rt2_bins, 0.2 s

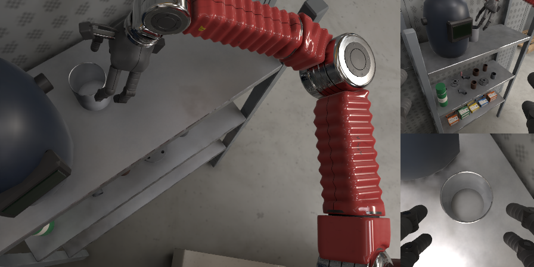R 503 -536 508, 45 14 -88, 30 -95 0, 86, tips 19 -51 147, 18 51 147, -18 50 147, -18 -51 147. L 449 112 657, 19 -91 -37, -98 -21 0, 126, tips 18 74 147, 18 -74 147, -18 -74 147, -18 74 147. Camera 345 -240 1197, -5 -29 -96, -98 -16 10

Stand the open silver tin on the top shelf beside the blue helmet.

0 135 130 119 128 128 128 81 128 128 128 128 128 128 128 128 128 128 128 128 128 128 128 128 128 128 0 128 128 128 128 128 128 128 128 128 128 128 128
